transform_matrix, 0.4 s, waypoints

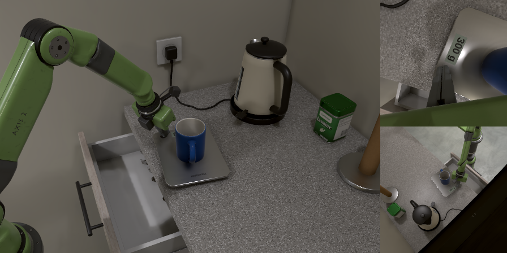R 450 249 166, 33 18 -92, 49 -87 0, 0. Camera 190 -545 852, 31 72 -62, 92 -39 0
matrix: 0.808 0.485 0.334 0.450 0.450 -0.874 0.181 0.249 0.380 0.004 -0.925 0.166; gripper: 0.000

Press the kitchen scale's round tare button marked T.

matrix: 0.808 0.487 0.332 0.444 0.452 -0.873 0.180 0.245 0.378 0.005 -0.926 0.190
